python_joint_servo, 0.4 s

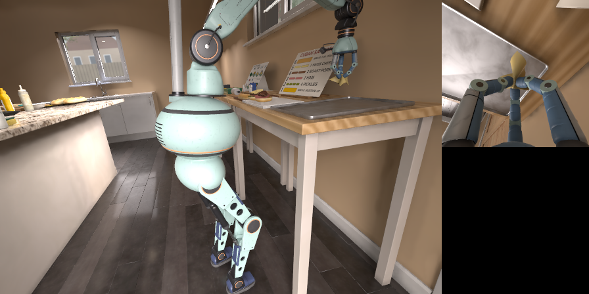R joints 18 34 81 3 58 -3, 542 -178 997, 1 0 -100, 96 -28 1, 5, tips 0 -12 144, 8 4 142, -9 5 143. Torso joints 290. Base. Camera -360 -747 1028, 42 85 -32, 88 -47 -9
arm.servo_j([0.316, 0.596, 1.407, 0.046, 1.015, -0.058])
arm.gripper.move(0.005)
arm.move_thumb(0.000, -0.012, 0.144)
arm.move_index(0.008, 0.004, 0.142)
arm.move_middle(-0.009, 0.005, 0.143)
torso.move(0.290)
base.move(0.000, 0.000, 0.000)

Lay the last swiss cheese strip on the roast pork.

arm.servo_j([0.166, 0.410, 1.723, 0.028, 0.885, 0.099])
arm.gripper.move(0.000)
arm.move_thumb(0.000, -0.003, 0.140)
arm.move_index(-0.002, -0.001, 0.137)
arm.move_middle(0.002, -0.001, 0.137)
